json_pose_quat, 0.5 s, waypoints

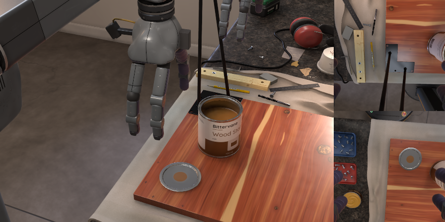R 532 41 298, 0 0 -100, -10 100 0, 138, tips 22 -79 176, 22 78 176, -22 78 176, -22 -78 176. L 560 483 280, 0 0 -100, 0 -100 0, 151, tips 22 88 176, 22 -88 176, -22 -88 176, -22 88 176. Camera 838 -586 788, -34 73 -59, 91 40 -3
{"right": {"position": [0.532, 0.041, 0.298], "rotation": [0.001, 0.048, -0.999, 0.000], "gripper": 0.138, "thumb": [0.022, -0.079, 0.176], "index": [0.022, 0.078, 0.176], "middle": [-0.022, 0.078, 0.176], "ring": [-0.022, -0.078, 0.176]}, "left": {"position": [0.560, 0.483, 0.280], "rotation": [0.000, 1.000, 0.000, 0.000], "gripper": 0.151, "thumb": [0.022, 0.088, 0.176], "index": [0.022, -0.088, 0.176], "middle": [-0.022, -0.088, 0.176], "ring": [-0.022, 0.088, 0.176]}}

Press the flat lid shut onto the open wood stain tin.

{"right": {"position": [0.527, 0.090, 0.235], "rotation": [-0.002, 0.230, -0.973, 0.000], "gripper": 0.109, "thumb": [0.022, -0.065, 0.176], "index": [0.022, 0.063, 0.176], "middle": [-0.022, 0.063, 0.176], "ring": [-0.022, -0.063, 0.176]}, "left": {"position": [0.560, 0.484, 0.279]}}
